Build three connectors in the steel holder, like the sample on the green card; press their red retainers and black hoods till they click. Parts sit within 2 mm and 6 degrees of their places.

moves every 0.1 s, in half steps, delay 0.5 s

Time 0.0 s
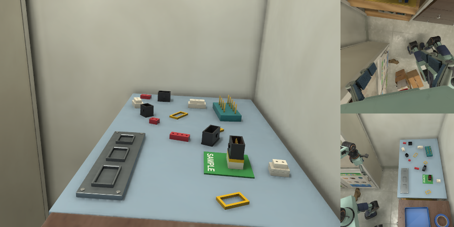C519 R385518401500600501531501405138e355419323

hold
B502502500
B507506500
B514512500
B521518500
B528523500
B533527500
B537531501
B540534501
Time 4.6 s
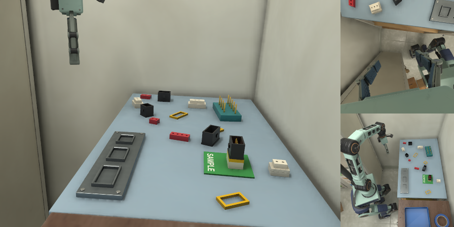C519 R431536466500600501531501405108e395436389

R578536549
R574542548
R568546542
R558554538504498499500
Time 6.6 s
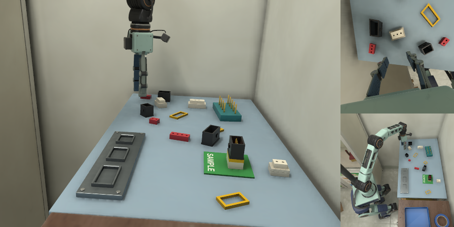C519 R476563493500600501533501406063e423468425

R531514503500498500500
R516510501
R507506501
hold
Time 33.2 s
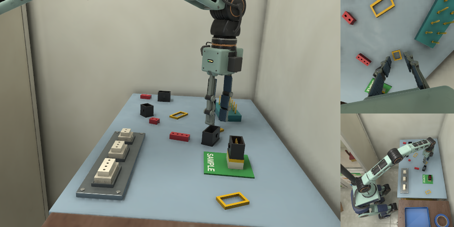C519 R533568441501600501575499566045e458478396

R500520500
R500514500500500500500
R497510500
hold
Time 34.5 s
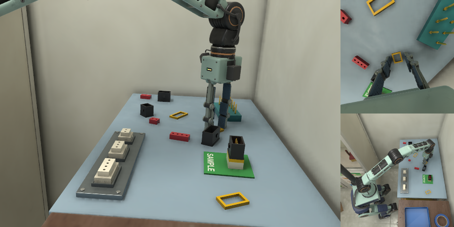C519 R532573441501600501575499566045e459479396

hold
R499480499500508500500
R490458496500516500500
R469442486500520500500
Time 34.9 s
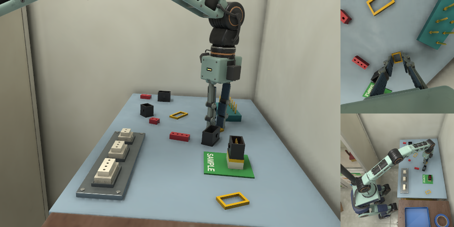C519 R532573441501600501575499566029e459479396

R446442475499526501500e449422486
R426456463499528501500
R414474459499528501500
R407488455500528503500
R407496455500528503500
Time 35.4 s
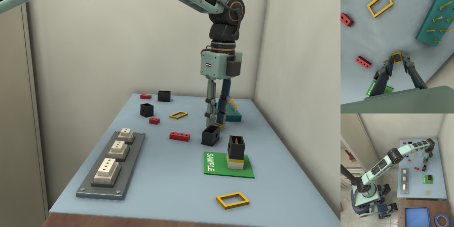C519 R531569441501600501579498562029e458477396

R407500455499528501500
R405500456499530501500
R407500458500530503500
R409502458500528503500
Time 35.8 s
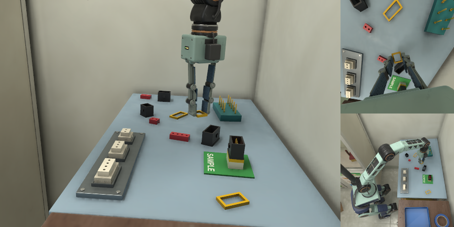C519 R517560433501600501589498545029e445458391

R418506461499528501500
R431508465499526501500
R449512475499522504500
R466514483500518503500
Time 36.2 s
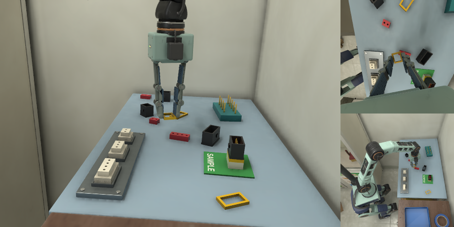C519 R496559424502600502597498524029e429445384

R484510493499510501500
hold
hold
hold
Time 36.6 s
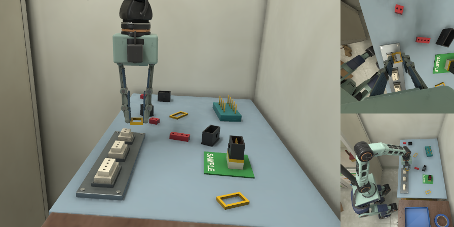C519 R479560415502600502600498503029e416438379

R501506501
R501512501
R500514500
R500512500
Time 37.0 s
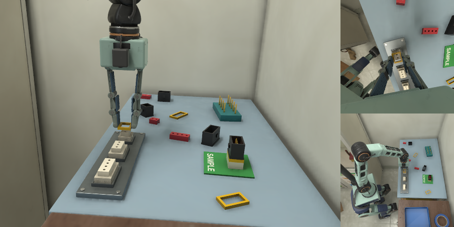C519 R474562413501600501600499495029e414437378

R500510500
R500508500
R500508500
R500510500
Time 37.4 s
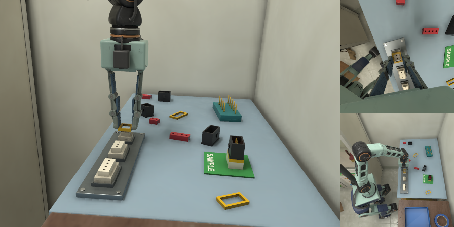C519 R474563413501600501600500495029e415437379

hold
hold
R500502500500500500512
hold
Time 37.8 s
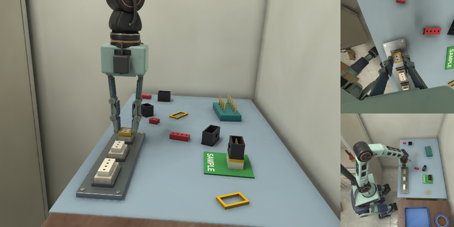C519 R474566413501600501600499495029e416438379

hold
hold
hold
hold
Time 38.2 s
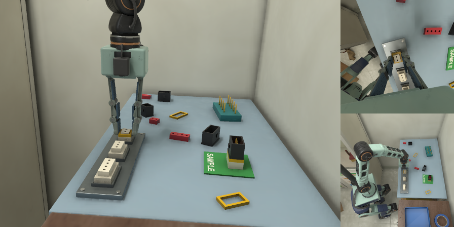C519 R474567413501600501600499495029e417438379

R503482506500506500500
R509466517500512500504
R527464544500516500500
R543476568500520500500
R550490580500520500500
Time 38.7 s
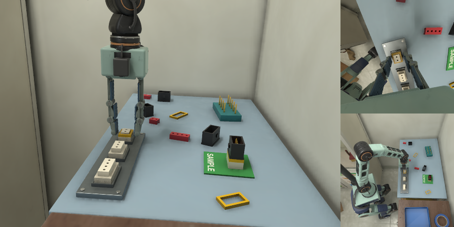C519 R474567413501600501600499495041e417438380

R553494586500522500500
R554498588500522500500
R551500585501520499500
R551502585501520499500e536546558
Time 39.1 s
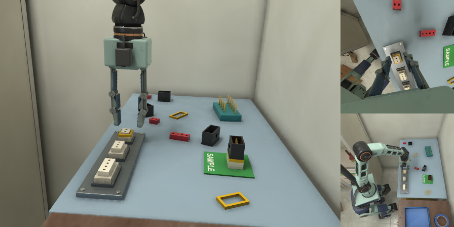C519 R477561418501600501599499487045e417438380

R553502586501522499500
R553506586501522499500
R551510582501520499500
R545520573501520499500
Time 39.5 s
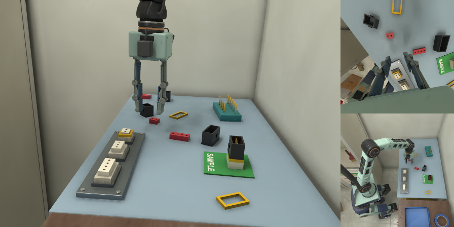C519 R488560436500600500596500471045e426446391

R537528559501520499500
R524532541503518497500
R513532521501514499500
R506518506
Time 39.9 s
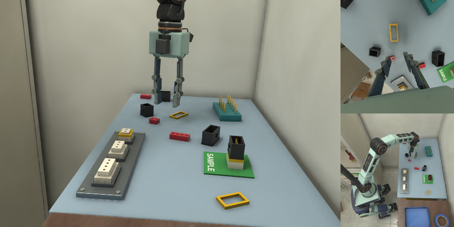C519 R499560455500600500590500456045e435457404

R501506501501502499500
R500498500
hold
R501502499
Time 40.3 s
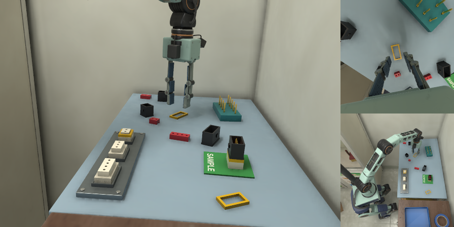C519 R507566468500600500582500443045e442471414

R500510500
R500518500
R500520500
R499518499
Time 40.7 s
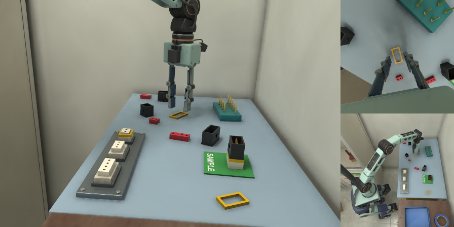C519 R507568469501600501581500441045e442473414

R500514500
R500510500
hold
hold
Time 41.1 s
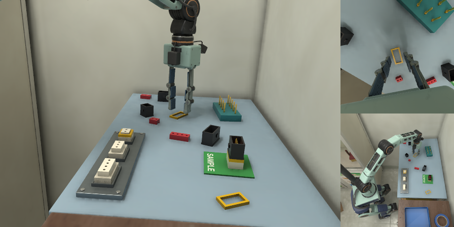C519 R507570469501600501581500441045e442473415

hold
R500500500500500500460
R500500500500500500460
R500500500500500500460
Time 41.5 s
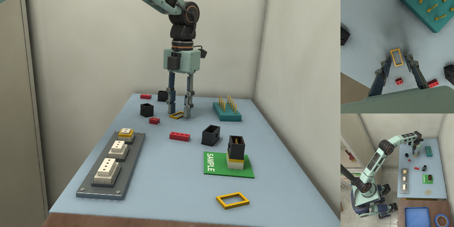C519 R507573469501600501581500441045e443474415

R500500500500500500467
hold
hold
hold
hold
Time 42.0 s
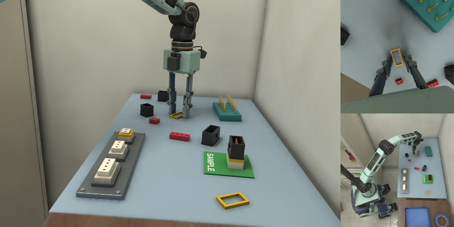C519 R507573469501600501581500441033e443474415

R500480497500496500500
R496458490500492500500
R489442469500488500500
R480442443500486500500
R470456419499486501500
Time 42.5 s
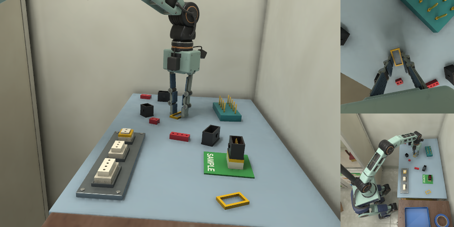C519 R507573469501600501581500441029e443474415

R462474403499484501500
R462490397499484501500
R462496394499486501500
R462498397499486501500
